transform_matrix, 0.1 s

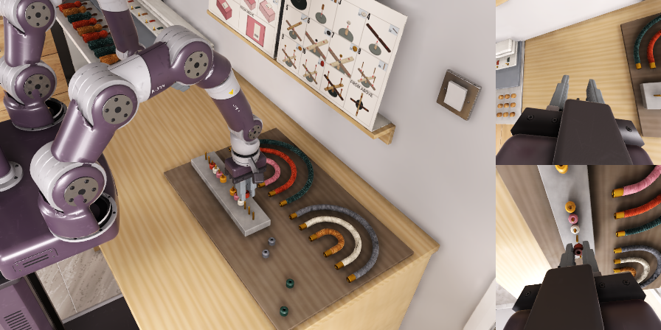R 463 -127 99, 1 0 -100, 100 1 1, 18. L 483 299 203, 67 18 -72, -18 -90 -39, 36. Base. Camera 36 -864 973, 37 64 -67, 86 -50 0
right matrix: -0.005 1.000 0.007 0.463 1.000 0.005 -0.002 -0.127 -0.003 0.007 -1.000 0.099; gripper: 0.018
left matrix: 0.716 -0.183 0.674 0.483 -0.396 -0.901 0.177 0.299 0.575 -0.394 -0.717 0.203; gripper: 0.036
base: 0.000 0.000 0.000

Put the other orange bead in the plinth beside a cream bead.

right matrix: -0.007 1.000 0.007 0.461 1.000 0.007 -0.003 -0.125 -0.003 0.007 -1.000 0.088; gripper: 0.012
